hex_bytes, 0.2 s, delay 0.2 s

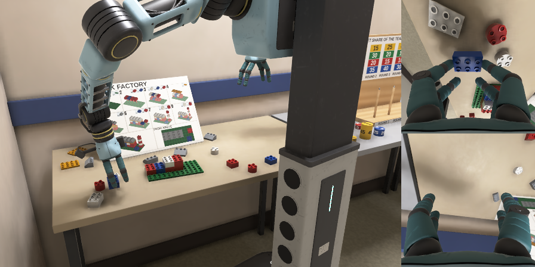R 221 253 1306, 0 100 0, -84 0 -55, 112, tips 19 -66 131, 19 66 131, -19 66 131, -19 -66 131. L -258 455 856, 18 98 7, -36 0 93, 43, tips 19 29 131, 19 -31 131, -19 -22 130, -19 22 130. Base. Camera 510, -1 35 94, 100 2 0

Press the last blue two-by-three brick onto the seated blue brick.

8008008008008008000008008008008008008008008008008008008007B78BF77E8487FC967BEA800800800800800800800800800800800800800800800
